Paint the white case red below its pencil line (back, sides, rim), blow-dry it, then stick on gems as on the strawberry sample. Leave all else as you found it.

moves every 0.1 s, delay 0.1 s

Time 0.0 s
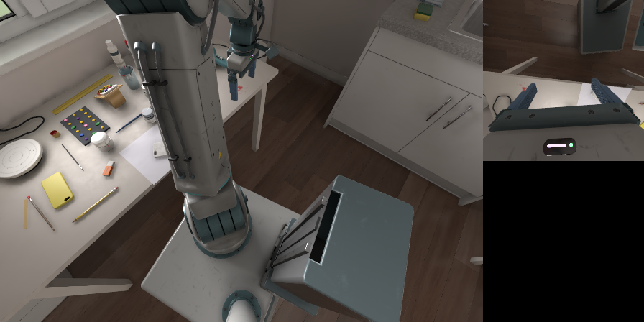C562 R502624388500600500454501411110e480521314 E437561

hold
B496500499
B486500495
B472500489
B459501483
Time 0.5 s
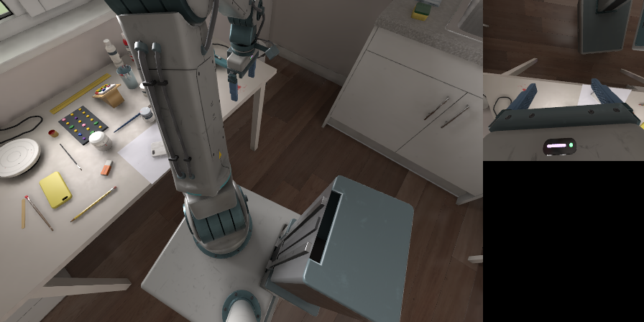C562 R502624388501600500454501411110e480521315 E437561

B448501478
B441501476
B436501476
B435502475
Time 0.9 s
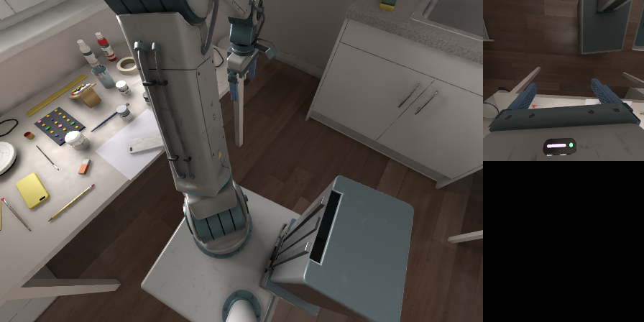C562 R502624388500600500454501411110e480521314 E437561

B438502475
B444501479
B453501484
B464501487
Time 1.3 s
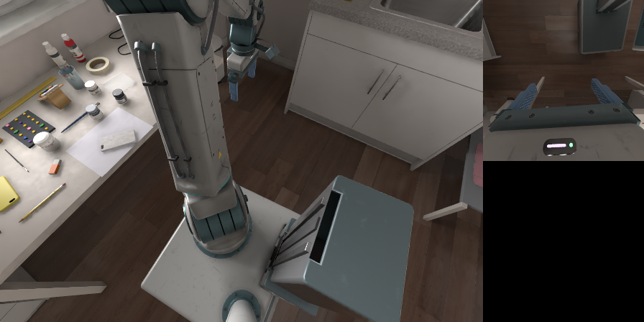C562 R501624388500600501454500411110e480521315 E437561

B478501490
hold
hold
hold
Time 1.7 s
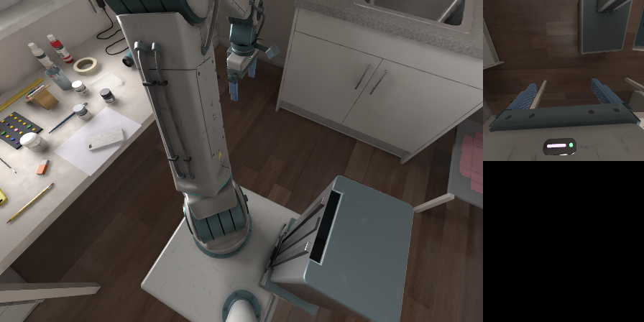C562 R502624388500600501454501411110e480521314 E437561

hold
hold
hold
B500500500
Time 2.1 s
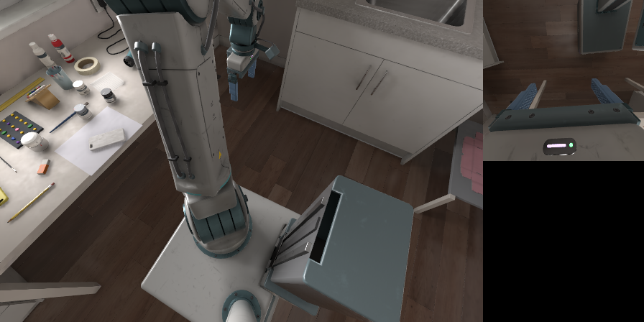C562 R502624388500600500454501411110e480521314 E437561

E509497
E533488
E567476
E601463
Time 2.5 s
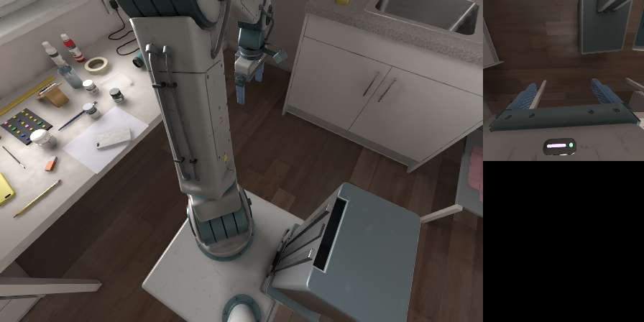C560 R512624387500600500448501415110e486521315 E441560

E625455
E635451
E630453
E609461
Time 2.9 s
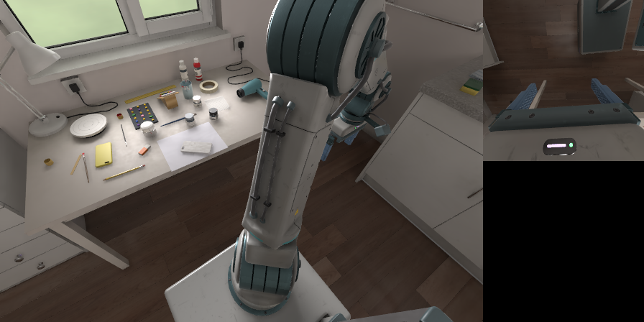C548 R593628353500600500410501457110e532525307 E474548

E574473
hold
hold
hold
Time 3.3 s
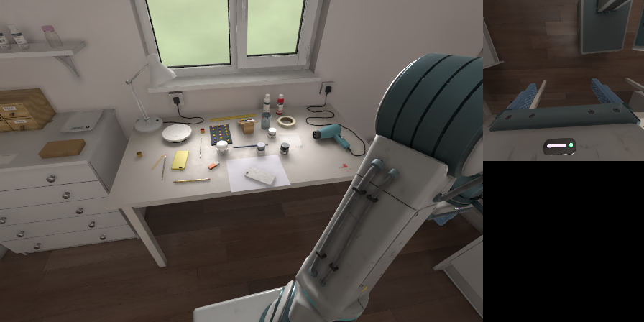C543 R621630324501600500402501480110e550527295 E488543

hold
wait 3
R500502500
R500508500e500509500
R500517500e500518500
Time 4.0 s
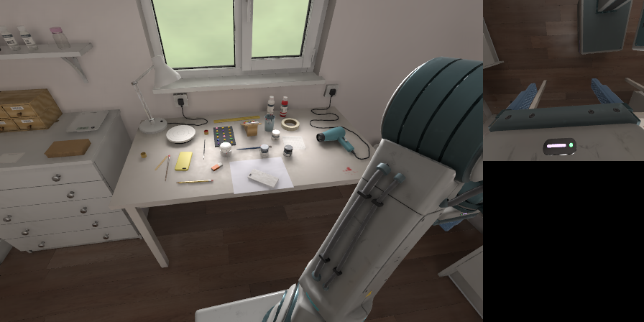C543 R621630324501600500402501481110e551527295 E489542

R500524500e500523500
R500528500e502523502
R500525500e501522502
R500522500e500521501
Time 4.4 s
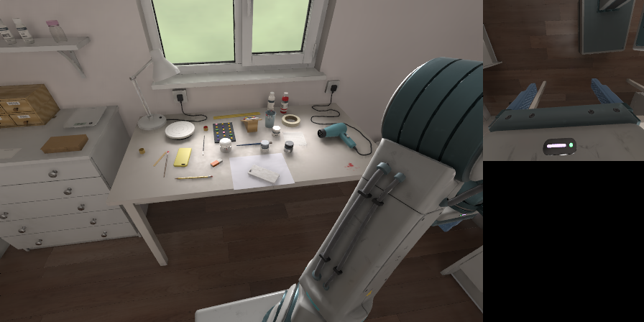C543 R621631324501600500402501481110e551527295 E489542

R500520500e500521500
R500521500e500521499
R500520500e500521499
R500516500e498520498
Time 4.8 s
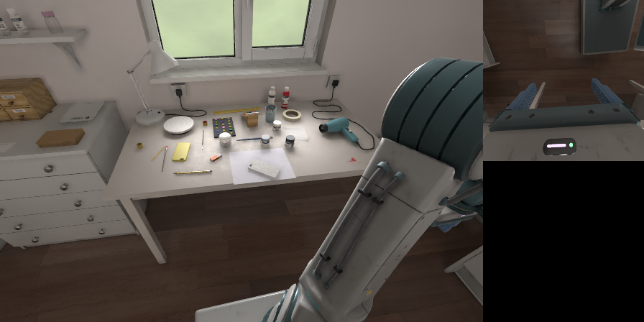C543 R621632324500600500402501481110e551527296 E489542

R500509500e497515497
hold
hold
hold
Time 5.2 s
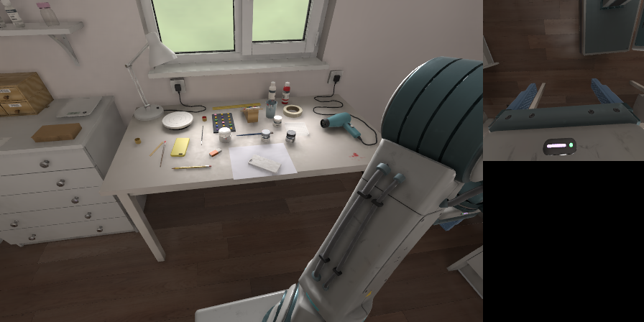C543 R621629324501600500402501481110e550526295 E489542

hold
R493501506500504500500
R486502514500509500500
R476504525500515500500
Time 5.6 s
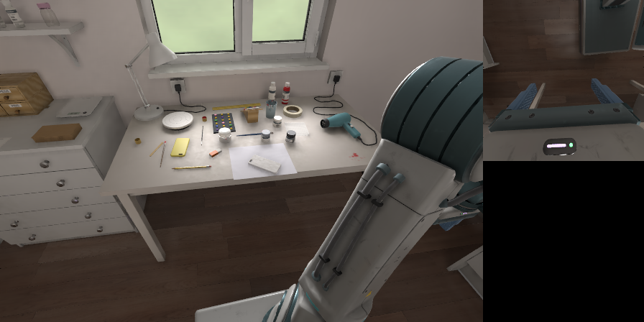C543 R620630325500600500401500483110e550526295 E489542

R468505533500519500500
R463506539500522500500
R462505540500523500500
R462506539500524500500
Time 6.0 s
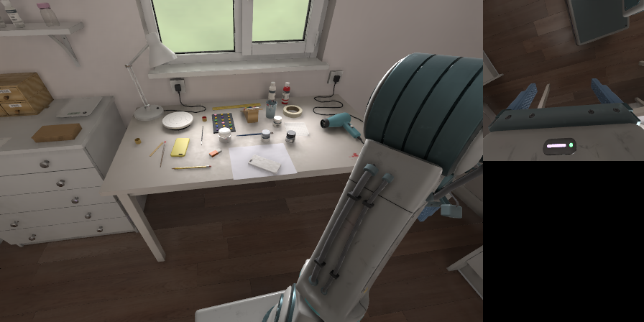C543 R608631337501600500400501509110e545526297 E489542

R462506539500524500497
R462506539500524501500
R462505540500524501500
R462505539500523500500
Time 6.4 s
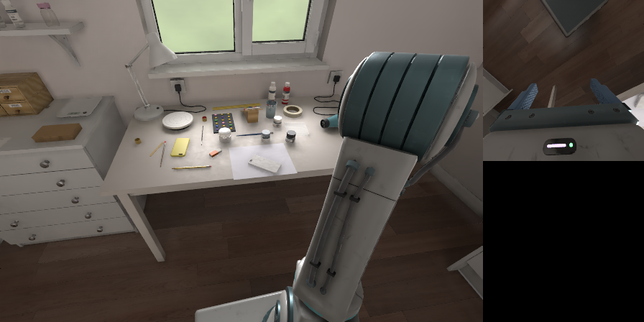C543 R590634356500600500411500546107e538528304 E489542

R462505540500523500500
R463506539501524500500
R463506539501524500497
R462505539500523500500
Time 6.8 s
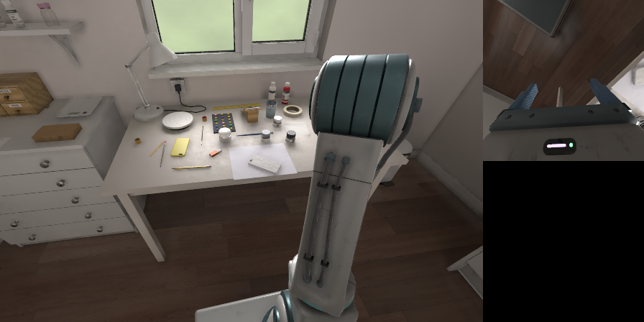C543 R576636370500600500428501570107e533530310 E489542

R462506540500523500500
R463506540500524500500
R463506539500524500500
R463505539501524500500e475518524
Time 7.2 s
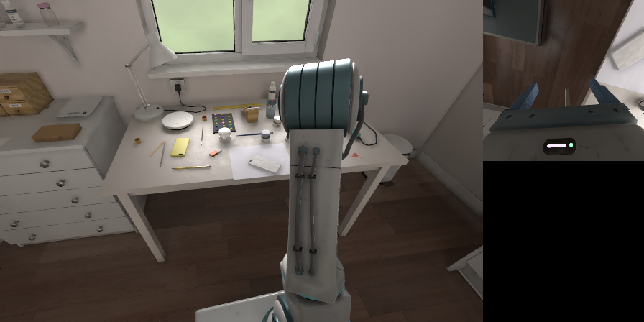C543 R561638387501600499456501590104e525535320 E489542

R462506539501523500500
R462506539501523500497
R463506539500523500500
R463505540500524500500
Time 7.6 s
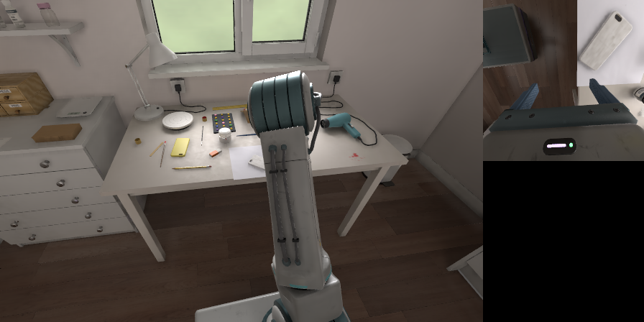C543 R545641404501600500489500599101e515544330 E489542

R463505540500524500500
R463506539501523500500
R464506537501522500500
R472504529501517500500
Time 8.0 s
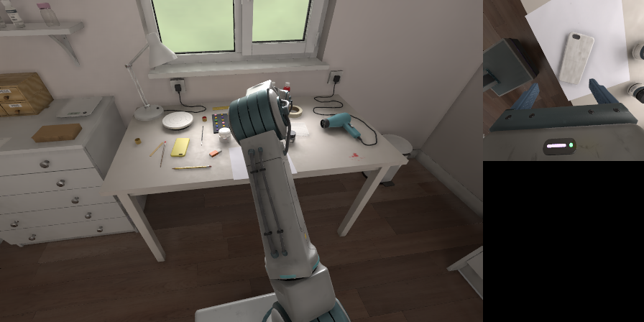C543 R527643422501600499526500596101e505559343 E489542

R482503519501512501500
R492501509501506501500
hold
R500500501500500500500
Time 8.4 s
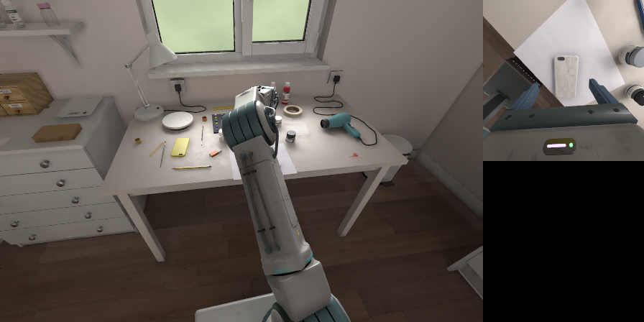C543 R520644429500600500540500591101e504564346 E489542

hold
hold
hold
hold
R498509502500501500495
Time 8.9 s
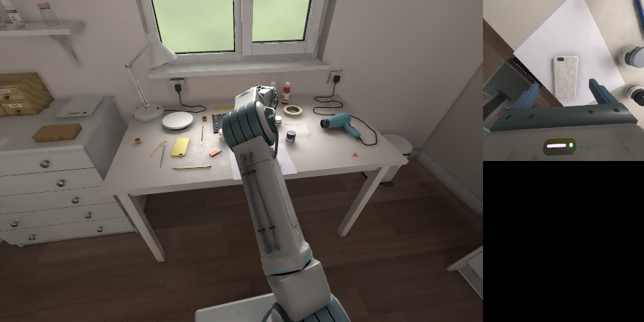C543 R520644429500600500541500591101e504564346 E489542

R496520504500503500488
R493534506500505500500
R493542507500506500500
R495540505500505500500
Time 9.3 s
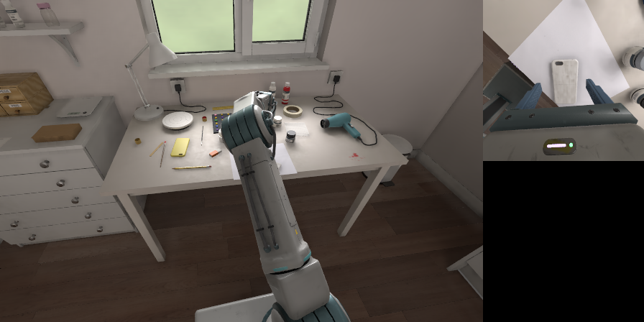C543 R519652431500600500544500590089e503568348 E489542

R497531503
R499520501
R500513500
R501508500
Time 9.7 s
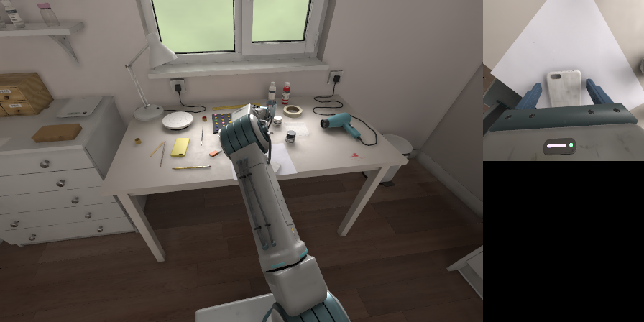C543 R517666433500600500548500588089e502576352 E489542

R500506499
R500506499499500500497
hold
hold
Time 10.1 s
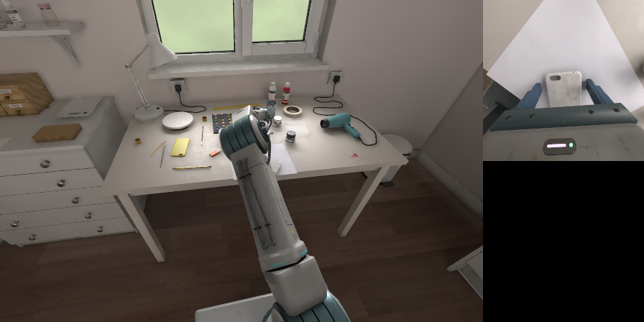C543 R517667433500600501548499588088e502576352 E489542

hold
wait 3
R500504499
R500502499
R500500499
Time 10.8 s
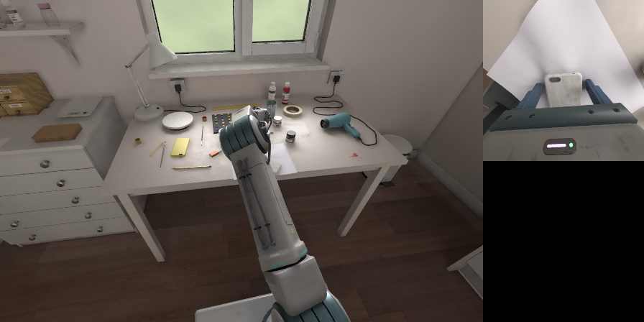C543 R517667433500600501548499588087e502576352 E489542

R500499499
R500499500500500500503
R500499500
hold
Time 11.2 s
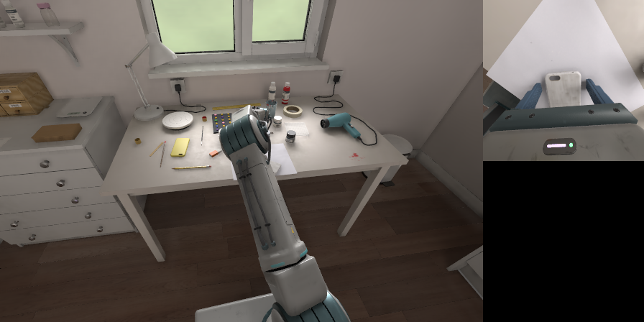C543 R517666433500600500548500588089e502576352 E489542

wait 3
R500500500500500500496
hold
R500500500500500500496
hold
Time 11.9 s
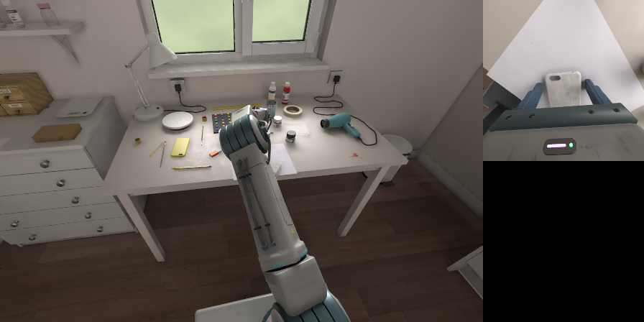C543 R517666432500600500548500588085e502576352 E489542

R500500500500500500496
hold
R500500500500500500496
hold
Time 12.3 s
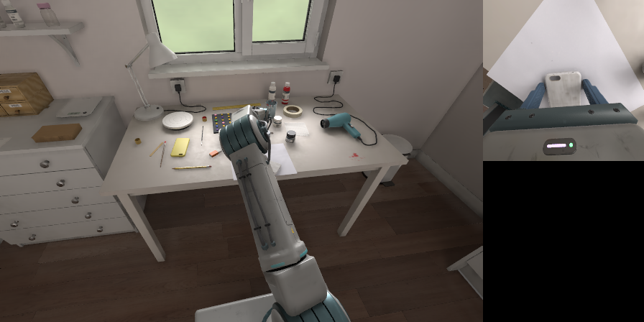C543 R517666432500600500548500588073e502576352 E489542

R500500500500500500496
hold
R500500500500500500496
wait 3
R501496499
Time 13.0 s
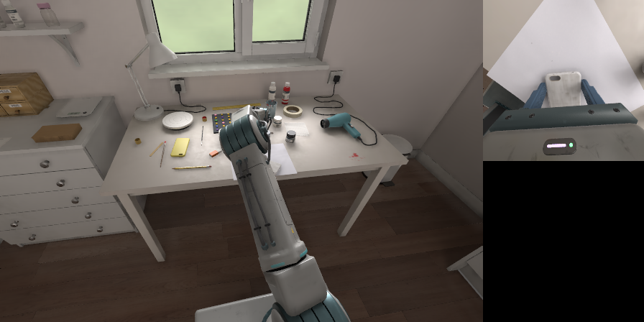C543 R517666433500600500548500588069e502576352 E489542

R500492499500498500500
R500490496500490500500
R499491493500482500500
R499493490500475501500
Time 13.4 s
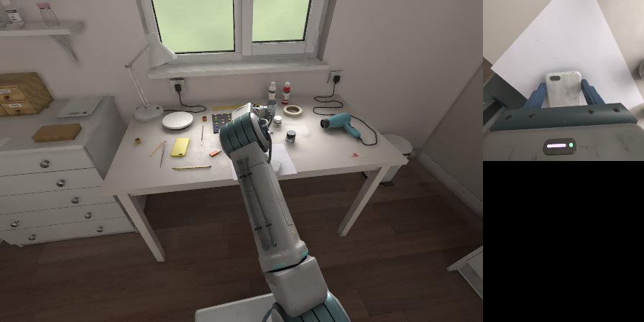C543 R517663431500600500539500592069e502574351 E489542

R499495489499471500500
R500497489499470500500e501488492
R499497489500470500500
R499498488500470500500
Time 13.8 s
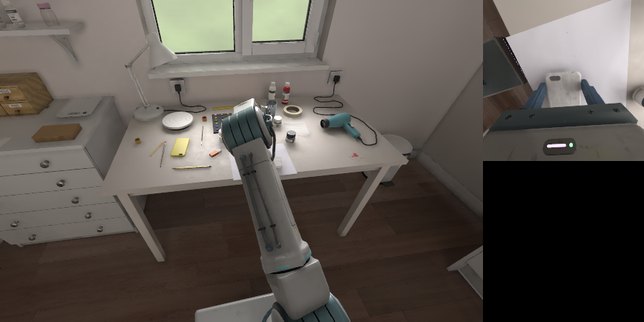C543 R517662426500600500494500600069e503567347 E489542

R499497488500469500500
R500497488500469500500
R499497488500470501500
R499497488500470501500
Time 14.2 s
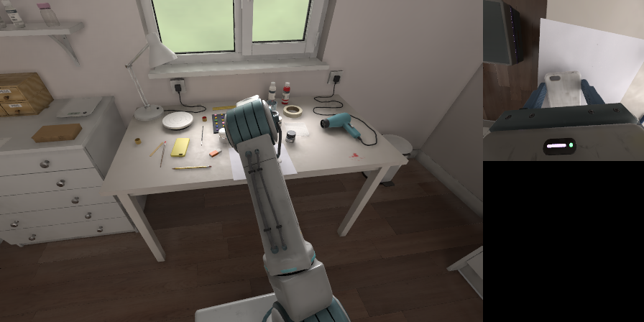C543 R516660421500600500451500587069e506561344 E489542

R499497488500469500500
R499497488500469500500
R499498488500469500500
R500497489500470500500
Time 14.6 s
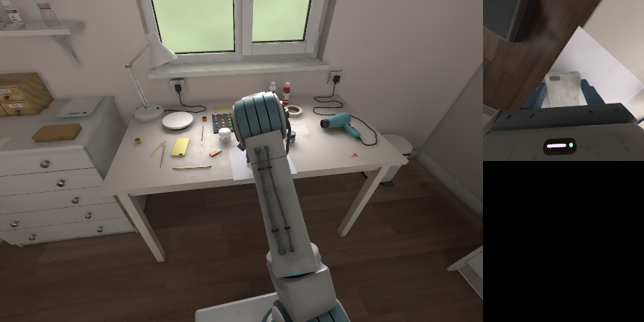C543 R516660417500600500422500562069e509557342 E489542

R500497488500470500500
R499497488500469500500
R499498488500470500500
R499498489500471500500
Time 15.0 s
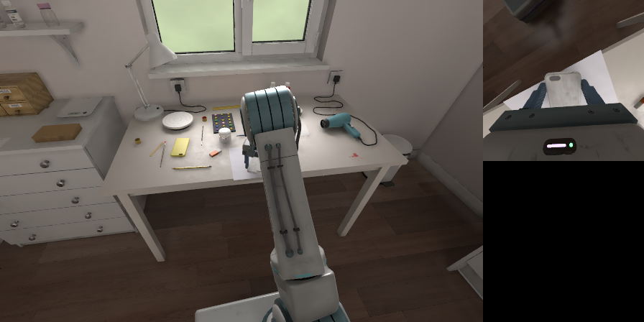C543 R516658412500600500402500522069e512552339 E489542

R499500490500473500500
R500508492499480500500
R500515495499488500500
R500519498500495500500
